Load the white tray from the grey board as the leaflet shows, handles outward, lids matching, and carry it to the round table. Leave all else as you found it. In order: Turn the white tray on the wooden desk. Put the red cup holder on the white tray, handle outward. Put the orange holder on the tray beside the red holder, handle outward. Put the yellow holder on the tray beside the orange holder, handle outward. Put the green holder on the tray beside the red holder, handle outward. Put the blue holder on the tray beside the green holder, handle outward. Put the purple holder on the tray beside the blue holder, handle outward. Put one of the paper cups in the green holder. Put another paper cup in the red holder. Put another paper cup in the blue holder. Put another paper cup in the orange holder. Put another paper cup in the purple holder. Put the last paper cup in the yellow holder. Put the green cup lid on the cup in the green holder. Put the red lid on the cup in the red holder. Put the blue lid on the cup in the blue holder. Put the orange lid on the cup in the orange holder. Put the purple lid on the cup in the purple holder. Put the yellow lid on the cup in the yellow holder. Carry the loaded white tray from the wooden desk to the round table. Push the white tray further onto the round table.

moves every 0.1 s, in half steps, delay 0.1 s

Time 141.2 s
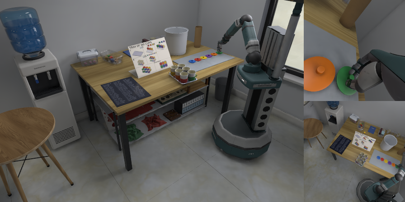C534 R680722822500600500487500599012t515531624i521560625m504555626e697616724

Rt500507499i500494499
Rt501511498i499492498m500500499
R500498500t501510497m500498499
R500478500t500506498i500495498m500497499
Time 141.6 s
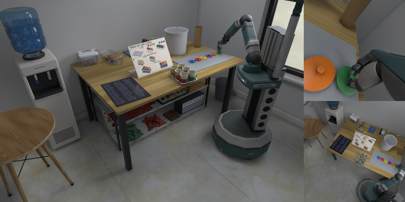C534 R680722822500600500487500599009t515533624i521557625m504556625e697616724

R500452500
R500424498
R498406498i499496499
R493396488500498500500
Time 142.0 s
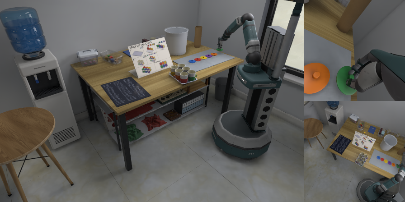C534 R680707822500600500487500599008t515533624i522557625m504555625e697611718

R482400473500496500500
R458436439500490500500
R438474406498486500500t501508498i500494498
R427494388498482500500t501509498
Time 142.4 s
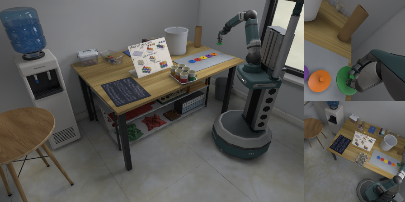C534 R672693809500600500480500598008t515533624i521557625m504555625e697602703

R423500385498480500500t501510498m500497499
R421502385498478500500i499493498
R419500385498476500500
R419500383498474500500t501509497
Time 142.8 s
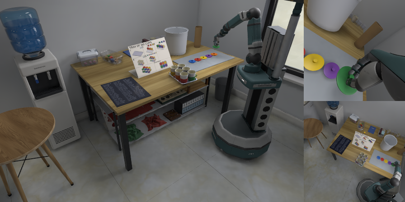C534 R656693785500600500465500594008t515533624i521557626m504555625e696596687

R419502383498474500500
R419502383498472500500
R416500381498470502500
R416500381498468502500
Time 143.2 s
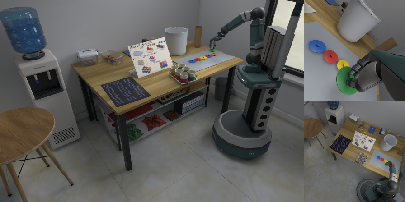C534 R643693764501600501449500586008t515533624i521557626m504555625e698593677

R416502381498466500500
R414502379498466500500
R414500377498464502500
R416500377498464502500
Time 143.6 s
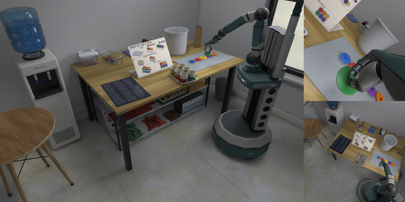C534 R624693736500600501427500568008t515533624i521557626m504555625e702592668

R416500377498464500500
R416502377498462500500
R416502375498462500500
R416502373498464502500
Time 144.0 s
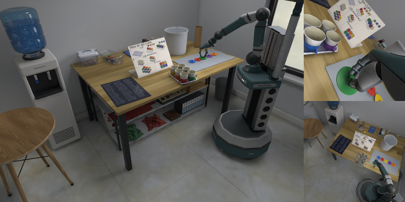C534 R608693712501600501411500546008t515533624i521557626m504555625e701592667

R418500373498464502500
R420500375498466500500
R420500377498468500500
R427502386498472502500
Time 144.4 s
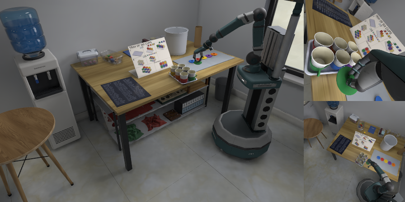C534 R592692688501600501402501522008t515533624i521557626m504555625e693593668

R438504400498476502500
R455510423498482502500
R469514446498488502500
R482510469
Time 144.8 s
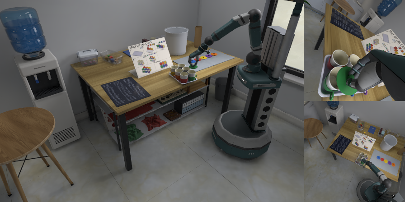C534 R582694672500600500400500508008t515533624i521557626m504555625e685594667

R493504486t500508498m500499500
Rt500506499i500495498
hold
R500502500t500506498
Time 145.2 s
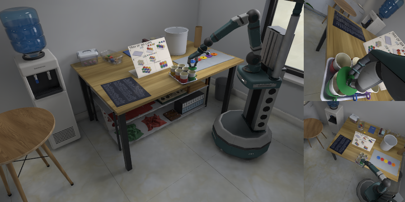C534 R581695670500600500400500508008t515533624i521557625m504556625e684595666

R498516500
R496530502
R496534502
R498530502
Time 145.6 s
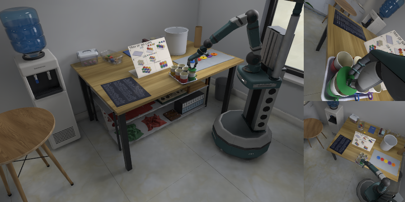C534 R580700671500600500400500508008t514533624i521557625m504556625e681596667

R500524500
R500518500t501505499i500496499
R500510500t500502500i500499500m500499500
Rt500499500i500501500m500501500
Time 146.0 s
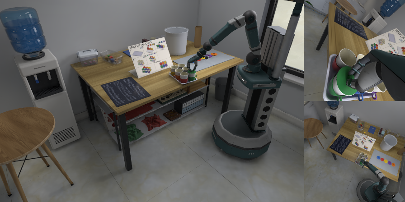C534 R580704671500600500400500508009t514532624i521557625m504555625e678596667

Rt500497500i500503500m500504500
Rt500495500i500505500m500506500
Rt501491500i500511500m500511500
Rt501490500i500512500m500510500
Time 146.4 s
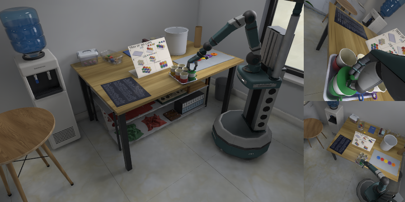C534 R580704671500600500400500508018t514528624i521562625m504561625e678596667

Rt501491500i500511499
Rt501494500i500507499m500503500
Ri500503500
Rt500503500m500499500
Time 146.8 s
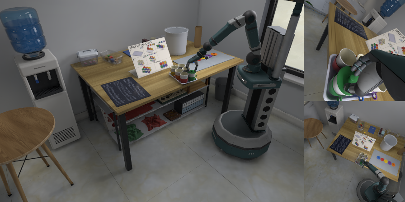C534 R580704671500600500400500508035t515520624i521572624m504568625e678596667

Rt500509499i500497500m500498499
Rt500513498i500494499m500497499
Rt501512498i500493499
hold
Rt500504500
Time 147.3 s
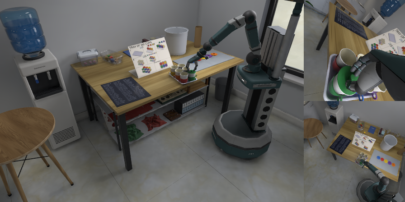C534 R580704671500600500400500508019t516532622i521567624m504565624e678596667

Rt499493502i500502501m500503501
hold
hold
Rt500496501
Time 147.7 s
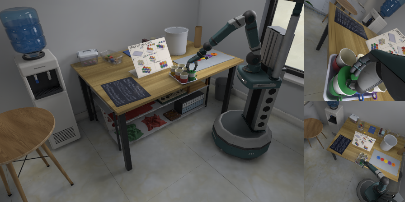C534 R580704671500600500400500508023t515529624i521567625m504567625e678596667

Rt500497500
R500498500t500497500
R500480500
R502460506500500500500t500500501
R510454531500506500500t500501500
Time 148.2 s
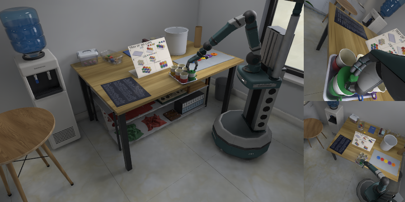C534 R580701671500600500400500508028t515524624i521568625m504568625e681595667

R520462561500514500500
R528478594500524500500
R535492618500530500500t500501500i500501500
R540500632500532498500t500505500i500499500m500499500
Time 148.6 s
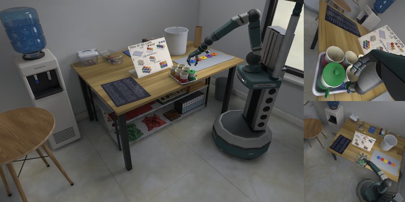C534 R585694686499600500402500521027t515526624i521568625m504568625e688594669

R543500636502532498500t500499500i500501500m501500500
R543500638502532500500t500503500i500498500m500498500
R543500640502532500500t500498500i500499500m500499500
R545500641502532500500m499500500
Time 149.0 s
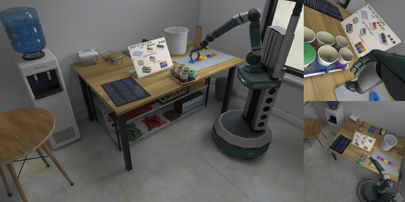C534 R593694713500600499410500543025t515528624i521568625m504567625e688594673

R545502641502532500500m500501500
R545502639502530500500
R545500639502528498500t500501500i500501500m501500500
R547500639502528498500t500501500i500500501
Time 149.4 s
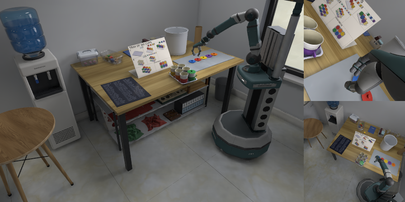C534 R602694741500600499422500563026t515526624i521567625m504567625e685596681

R547502639502528500500
R544510633502524500500
R542524622502522500500t500499500
R531552586502514500500
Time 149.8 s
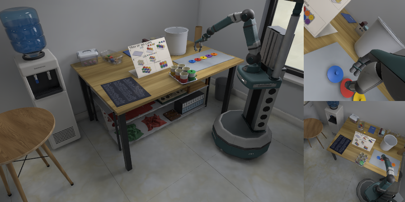C534 R610695769500600499435501576025t515527624i521567626m505567625e681600693

R519574547502506500500
R509574519502502500500
R504558506
R504532502
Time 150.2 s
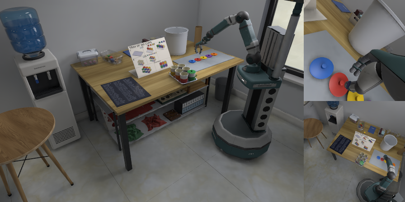C534 R613708777500600500439501579026t515526624i521567626m505567625e677604700

hold
R500502500
hold
R500504500
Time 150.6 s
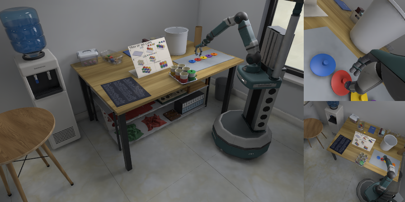C534 R613712778500600500439500579026t515526624i521567626m505567625e676606701

R500520500
R500538500i500498499
R500544502t500504500i500495499m500499500
R500540500t500503500i500498500m500498500
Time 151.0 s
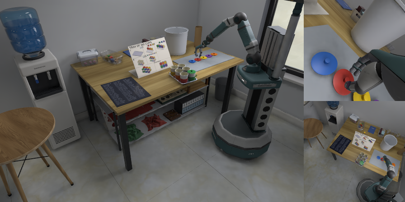C534 R613718778500600500439500579025t515526624i521566625m505567625e674608704

R500524500t500503500i500497500m500499500
Rt500499500i500501500
Rt500499500m499499500
hold
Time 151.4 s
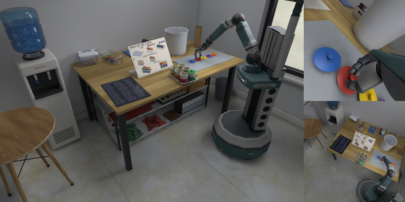C534 R613722778500600500439500579021t515528624i521564625m504565625e673609706

Rt500504500i500496500m500495500
R500500500m500495500
R500502500t500505500m500495500
Rt500504500i500495500m500495500
Rt500504500i500495500m500495500
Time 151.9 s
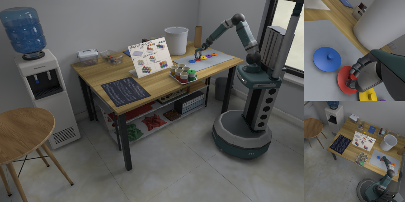C534 R613722778500600500439500579014t515532624i521560625m504561625e673609706

Rt500504500i500497500m500495500
Rt500501499m500499499
Rt500506498i500497499m500499499
Rt501509497i499494498m500498499
Rt501511497m500497499
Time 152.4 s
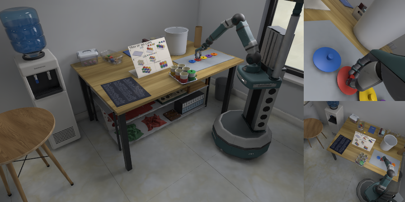C534 R613722778500600500439500579008t515534624i521558626m504558625e673609706

Ri499493497
Rm501496498
R500498500t501510497
R500480500
R500456500
R502432500
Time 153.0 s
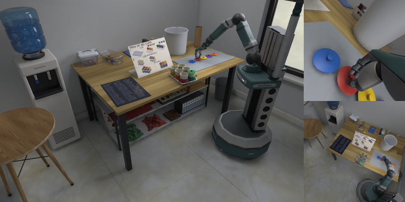C534 R613717778500600500439500579008t515534624i521557625m504557625e675608704

R500414500
R498402496
R493400482500498500500
R477430445500490500500
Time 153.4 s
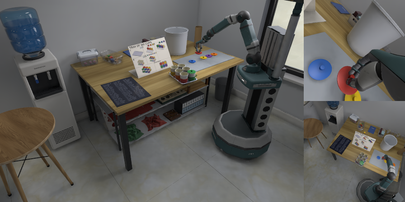C534 R613698776500600500439500579008t515534624i521557625m504557625e681601695

R458462408500482500500
R449488389500476498500
R446498381498474498500
R444502377498474500500
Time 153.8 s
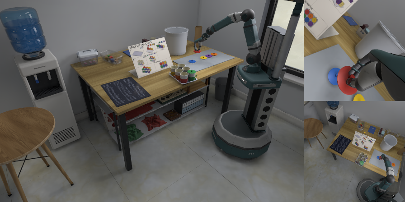C534 R605693758500600501428500570008t515534624i521557625m504557625e683598687

R444500377498474500500
R444500377498472500500
R444502377498472500500
R442502375498472502500
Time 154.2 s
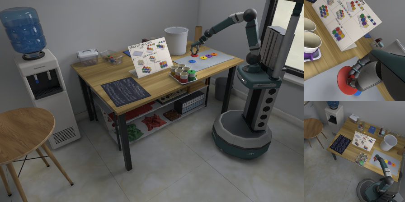C534 R594693733501600500416500554008t515534624i521557625m504557625e684596679

R442500373498472502500
R444502373498470500500
R444502371498470500500
R442502371498472500500
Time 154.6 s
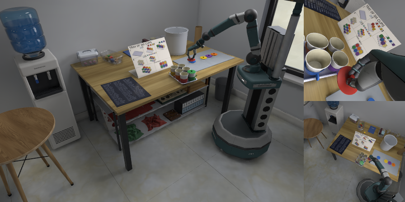C534 R583693708501600501406500535008t515534624i521557625m504557625e683596674

R444502373498472500500
R446502373500472502500
R446500375498474502500
R453502387498478500500
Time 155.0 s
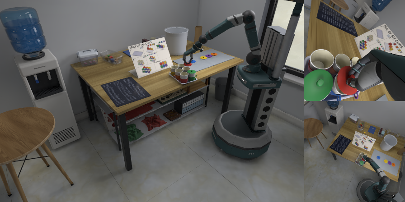C534 R570692679500600500401500513008t515534624i521557625m504557625e676597669

R460504404498480500500
R469510428500486502500
R479514451498490502500
R490510473
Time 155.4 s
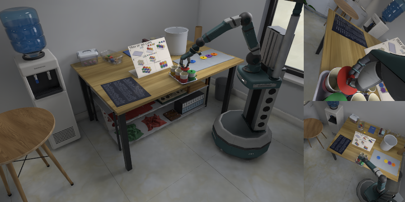C534 R564694664500600500400500502008t515534624i521557625m504557625e670599666

R497504488
hold
hold
R500516498
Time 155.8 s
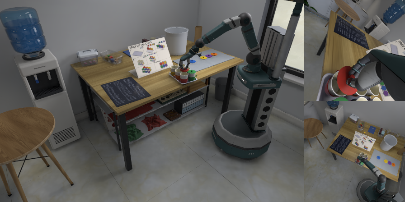C534 R563695663500600500400500501008t515534624i521557625m504557625e670600665

R500530498
R500534498
R500530498
R500524500
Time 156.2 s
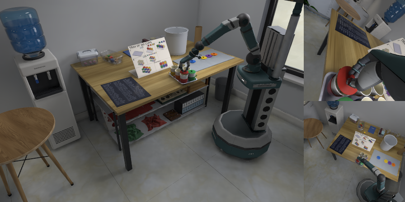C534 R563701662500600500400500501008t515534624i521557625m504557625e666601665

R500518500t501508498i500496499m500497499
R500510500t500503500i500499500m500499500
R500504500t500499500i500501500m500501500
Rt500496500i500503500m500503500
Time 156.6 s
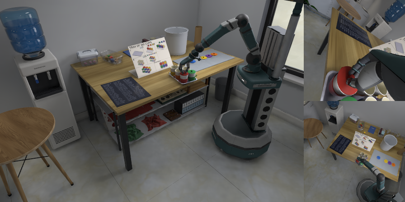C534 R563704662500600500400500501009t515534624i521558625m504558626e665602665

Rt500495500i500505500m500505500
Rt500490500i500510500m500511500
Rt500490500i500510500m500509500
Rt500490500i500509500
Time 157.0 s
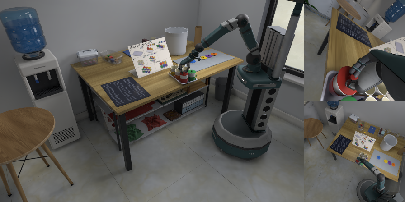C534 R563704662500600500400500501022t515528624i521565625m504565625e665602665

Ri500506500m500502500
hold
Rt500501500i499500500
Rt500505500i500498500m500499500
Rt501510499i500495499m500497499
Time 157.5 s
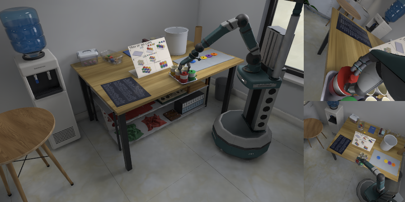C534 R563704662500600500400500501034t515521624i521572625m504569625e665602665

Rt501513498i500493499
Rm500497499
Rt500507498i500496499
Rt499493502i500503501m500502501
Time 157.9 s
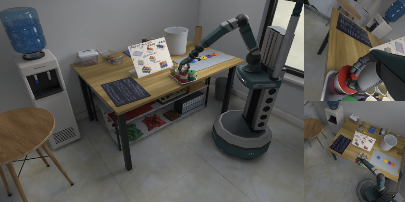C534 R563704662500600500400500501015t516534622i521564624m504565624e665602665

R500488500
R500468500
R505456516500502500500
R513456543500508500500t500499500
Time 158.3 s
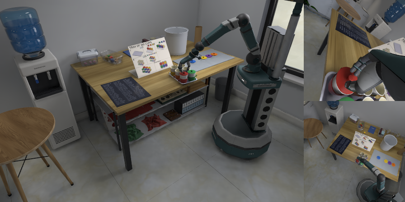C534 R563700662500600500400500501026t515527625i521568625m504567625e667601665

R525468577500516500500
R535486604500522498500
R540496624500526498500i500499500
R540500632500528500500
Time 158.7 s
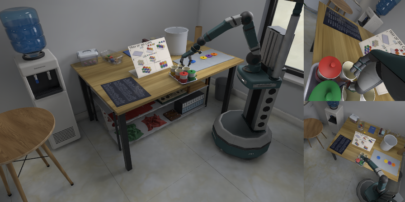C534 R570694683500600499401500517027t515526624i521568625m504568625e675598670

R542500634502528500500
R543502636502528500500
R543502636502528500500
R545500635500530500500
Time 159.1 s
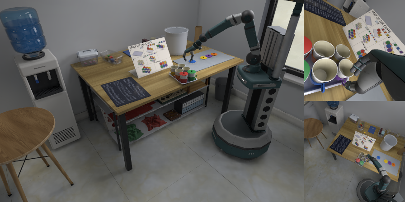C534 R577694707500600500406500535026t515526624i521567625m504568625e677597674

R545500637500530500500
R545502637502528500500
R545502637502526498500m500499500
R547500637502526498500
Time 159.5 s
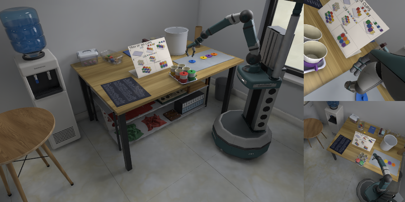C534 R587694738500600499417500556026t515526624i521567625m504568625e677599683

R546506633502526500500
R544516625502524500500
R534538602502518500500
R522566563502510500500
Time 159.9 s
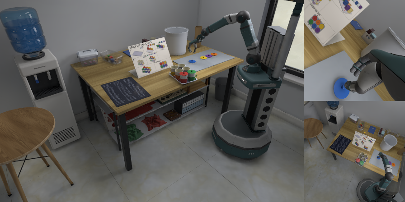C534 R595698763500600499428501569026t515526624i521567625m504567625e675603693

R512576529
R507566512502502500500
R504544504
R502520502
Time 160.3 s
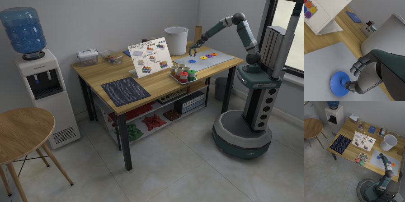C534 R597711767500600500429500570026t515526624i521567625m504567625e670607699

R500504500500500500500
R500500500
hold
R500512500
R500530500
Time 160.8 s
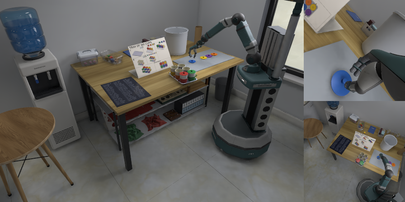C534 R597713767500600500429500570026t515526624i521567625m504567625e670607699

R500542500t500503500i500499500m500499500
R500544500t501507498i500496499m500498499
R500532500t500502500i500499500m500499500
R500514500t500505499i500497500m500498500
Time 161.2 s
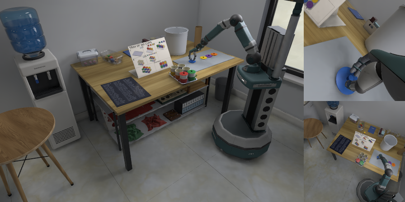C534 R597721767500600500429500570019t515531624i521565625m504565625e667611702

Rt500499500i500501500m500501500
Rt500504499i500497499m500498499
Rt500497501i500501500m500500501
R500500500t500502501i500497501m500496501
R500502500
Rt500504500i500496500m500494499
